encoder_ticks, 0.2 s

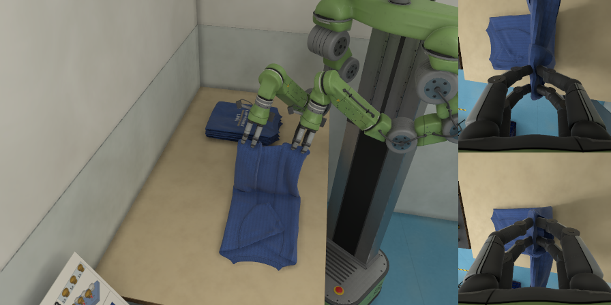R joints 4 -40 75 99 113 152 -107, 425 -239 280, 32 -8 -94, -77 -61 -20, 0, tips 19 -8 146, 18 8 146, -18 8 147, -18 -8 147. L joints -60 -40 89 76 108 145 -147, 316 -96 280, 32 -8 -94, -76 -61 -20, 2, tips 19 9 146, 18 -10 146, -18 -10 146, -18 9 145. Torso joints 775. Base. Camera 1266 576 1130, -53 -58 -61, -74 67 1
2098,1595,2896,3172,3329,3781,829,0,19,-8,146,18,8,146,-18,8,147,-18,-8,147,1360,1597,3059,2917,3274,3695,375,2,19,9,146,18,-10,146,-18,-10,146,-18,9,145,775,0,0,2048

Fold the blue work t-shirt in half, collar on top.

2098,1597,2895,3171,3329,3780,830,1,18,17,130,18,-30,120,-18,-31,119,-18,29,121,1361,1597,3059,2918,3275,3694,375,0,18,-16,131,18,27,123,-18,25,123,-18,-24,124,775,0,0,2048
